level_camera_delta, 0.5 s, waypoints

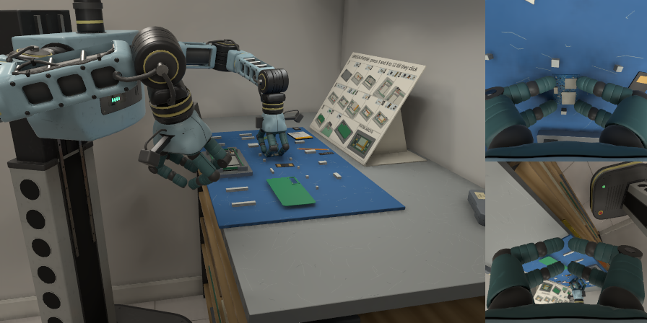R -80 262 637, 15 94 31, -91 0 42, 4, tips 19 -10 109, 19 10 109, -19 9 109, -19 -10 109. L 82 399 1162, 0 100 0, 27 0 -96, 22, tips 19 19 109, 19 -19 109, -19 -20 109, -19 19 109. Base. Camera 401, 0 33 94, 100 1 0

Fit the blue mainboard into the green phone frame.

R500500500500500500501i500501500m500500500r500500500 L500464500500500500485t500496498i500507496m500507496r500493496 B500500500
